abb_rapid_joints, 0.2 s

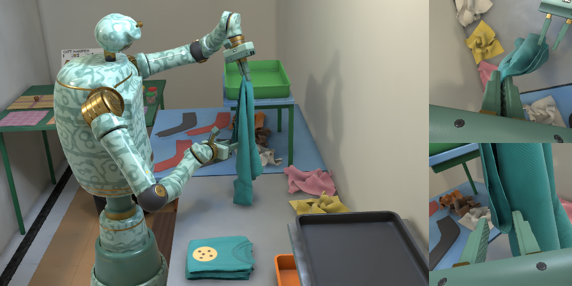R joints 34 31 -65 114 4 -26 52, 450 38 248, 61 78 -16, 78 -62 -2, 32. L joints 98 23 -61 87 129 -122 -20, 516 59 501, 25 -31 -92, -76 52 -38, 3. Torso joints 425. Base. Camera 417 -1736 1027, -2 92 -40, 100 0 -5
T_ROB_R: MoveAbsJ [33.5,31.4,-64.6,113.7,3.5,-25.7,51.8], vmax, fine, tool0;
T_ROB_R: g_MoveTo 32.1;
T_ROB_L: MoveAbsJ [98.1,22.6,-61.1,87.1,128.8,-121.5,-19.6], vmax, fine, tool0;
T_ROB_L: g_MoveTo 3.1;
Set_torso [424.9];
Set_base [0.0,0.0,0.0];

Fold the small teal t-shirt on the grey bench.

T_ROB_R: MoveAbsJ [33.4,31.1,-64.6,113.5,3.4,-25.9,51.7], vmax, fine, tool0;
T_ROB_L: g_MoveTo 6.0;
